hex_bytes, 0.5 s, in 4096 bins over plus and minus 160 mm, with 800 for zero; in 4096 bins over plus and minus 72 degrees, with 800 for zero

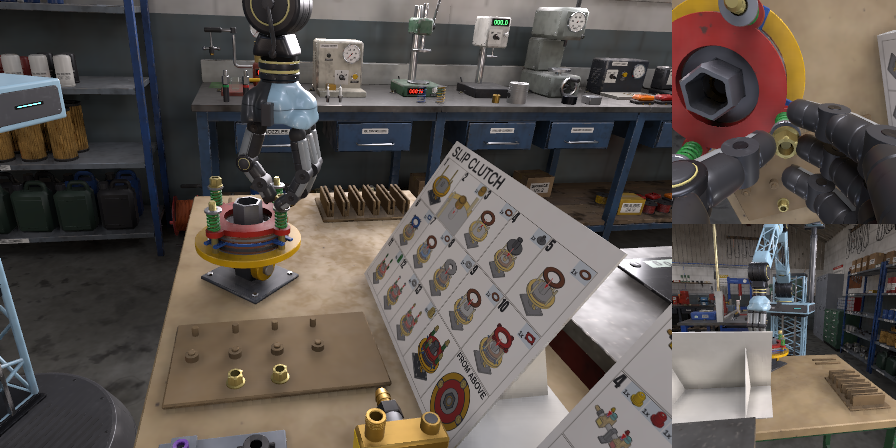R -81 275 726, 0 100 0, 98 0 -19, 14, tips 0 -18 176, 30 11 177, 0 19 179, -30 10 177. Base. Camera 1308, 2 41 91, 100 -4 0

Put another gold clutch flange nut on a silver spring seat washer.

819806802801800E0DFFF800800800800800800800800800800800800800800800
